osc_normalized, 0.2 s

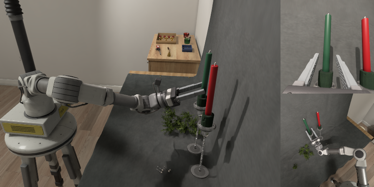R 752 -28 319, 91 -4 41, -4 -100 0, 49. Camera 625 -811 729, -12 86 -50, 99 14 -1

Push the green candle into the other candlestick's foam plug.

[-0.126, 0.005, -0.002, 0.000, 0.000, 0.000, -0.53]
